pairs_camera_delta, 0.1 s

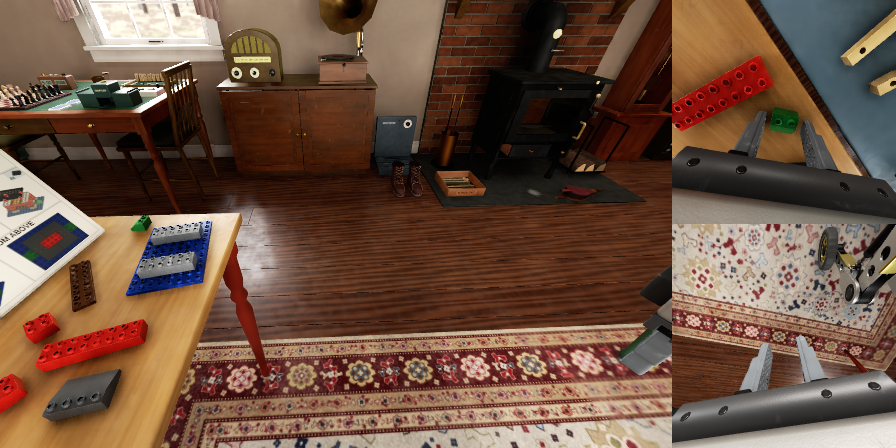R 389 164 347, 0 79 61, -89 28 -36, 33. L -769 429 75, 0 79 62, -69 -45 57, 46. Base. Camera 407, 0 -79 -62

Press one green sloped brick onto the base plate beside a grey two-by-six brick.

R: position x=+0 y=+0 z=+0 | L: position x=+0 y=+1 z=+1 rotation rx=+0.0 ry=+0.0 rz=+0.1 | base forward=+0 left=+0 turn_left=+0.0
